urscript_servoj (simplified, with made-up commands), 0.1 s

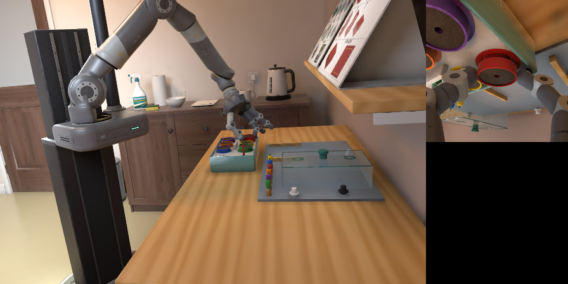R joints -59 41 19 103 -74 62 18, 347 497 79, 49 -11 -87, 17 98 -3, 47, tips 0 -37 176, 30 116 165, 0 34 178, -30 110 169. Torso joints 702. Base. Camera 1184 -564 422, -67 69 -26, 73 68 -9
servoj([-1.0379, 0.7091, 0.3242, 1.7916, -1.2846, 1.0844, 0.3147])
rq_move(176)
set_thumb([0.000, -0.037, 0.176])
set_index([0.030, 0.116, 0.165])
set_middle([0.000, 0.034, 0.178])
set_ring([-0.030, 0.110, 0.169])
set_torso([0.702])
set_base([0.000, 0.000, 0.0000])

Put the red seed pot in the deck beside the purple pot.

rq_move(175)
set_thumb([0.000, -0.038, 0.176])
set_middle([0.000, 0.035, 0.178])
set_ring([-0.030, 0.111, 0.169])
set_base([0.000, 0.000, -0.0001])
